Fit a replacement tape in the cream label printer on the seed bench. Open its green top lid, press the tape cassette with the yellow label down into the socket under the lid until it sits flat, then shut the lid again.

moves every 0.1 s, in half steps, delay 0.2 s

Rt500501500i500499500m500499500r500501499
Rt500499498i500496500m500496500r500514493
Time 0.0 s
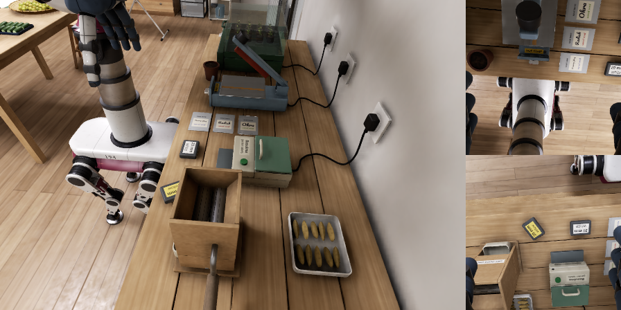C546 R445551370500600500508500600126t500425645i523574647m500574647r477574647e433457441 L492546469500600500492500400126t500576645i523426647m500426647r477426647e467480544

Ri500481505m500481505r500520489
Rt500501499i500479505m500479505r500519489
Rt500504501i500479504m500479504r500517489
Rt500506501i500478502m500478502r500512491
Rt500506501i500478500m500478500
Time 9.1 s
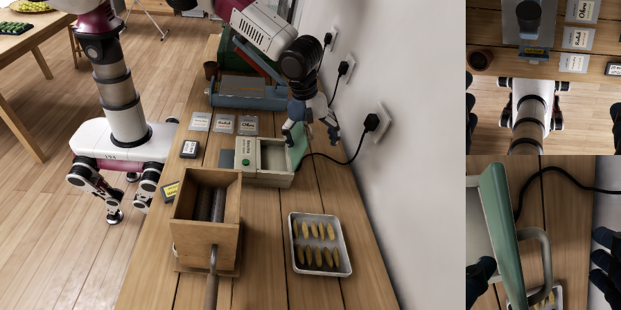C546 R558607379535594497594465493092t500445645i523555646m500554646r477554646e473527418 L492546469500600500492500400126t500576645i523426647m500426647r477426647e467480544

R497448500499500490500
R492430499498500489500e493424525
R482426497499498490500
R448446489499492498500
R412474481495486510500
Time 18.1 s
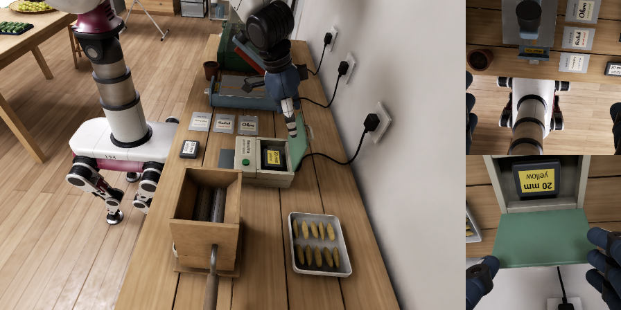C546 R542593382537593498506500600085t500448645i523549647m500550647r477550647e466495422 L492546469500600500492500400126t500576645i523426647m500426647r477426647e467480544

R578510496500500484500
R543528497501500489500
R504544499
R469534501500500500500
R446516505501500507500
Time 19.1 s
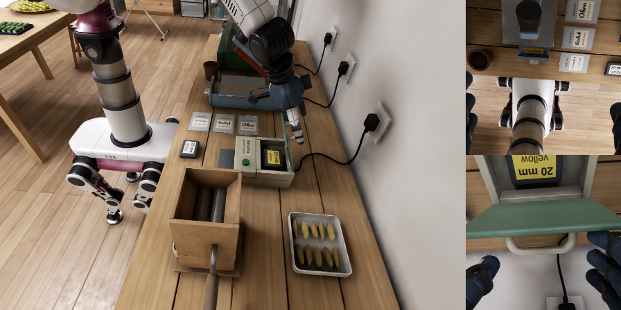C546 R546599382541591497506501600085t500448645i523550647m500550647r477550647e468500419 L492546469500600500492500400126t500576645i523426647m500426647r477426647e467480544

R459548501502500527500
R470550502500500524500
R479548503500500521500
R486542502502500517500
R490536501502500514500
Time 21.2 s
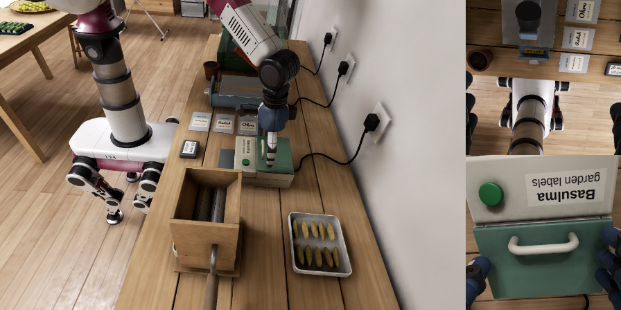C546 R532617383505600500506500600106t500437645i523564647m500561647r477561647e473519422 L492546469500600500492500400126t500576645i523426647m500426647r477426647e467480544

R447428503500500497500
R439430506500500497500
R437432504
R447446503500500500500
R462462502500500500500
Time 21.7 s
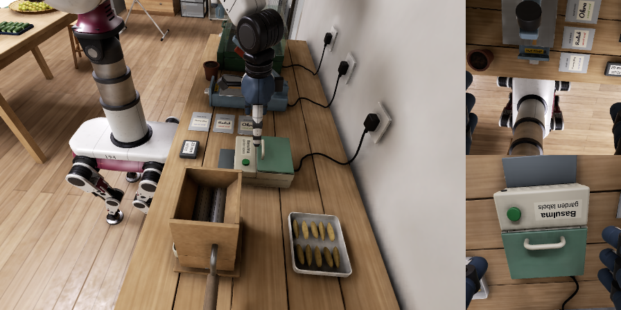C546 R519597384508600499506500600110t500435645i523563647m500562647r477562647e467497428 L492546469500600500492500400126t500576645i523426647m500426647r477426647e467480544

R482480500
hold
hold
R500502500
hold
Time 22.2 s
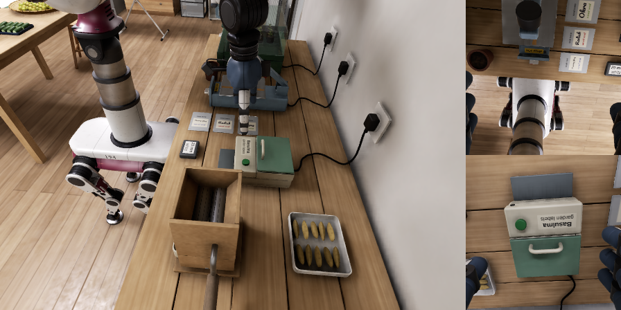C546 R512590384509600499506500600110t500435645i523563647m500562647r477562647e462487432 L492546469500600500492500400126t500576645i523426647m500426647r477426647e467480544

hold
R500500500
hold
hold
hold
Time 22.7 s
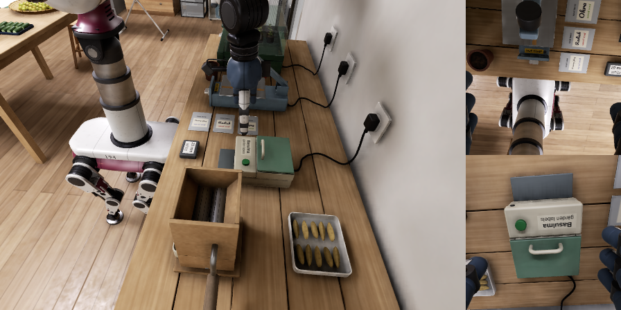C546 R512590384508600499506500600110t500435645i523563647m500562647r477562647e462487432 L492546469500600500492500400126t500576645i523426647m500426647r477426647e467480544

hold
hold
hold
hold
hold
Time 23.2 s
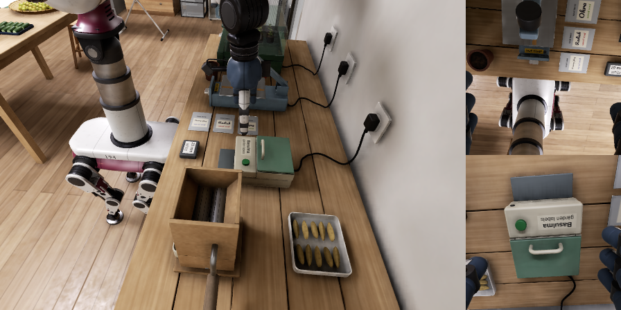C546 R512590384508600499506500600110t500435645i523563647m500562647r477562647e462487432 L492546469500600500492500400126t500576645i523426647m500426647r477426647e467480544

done
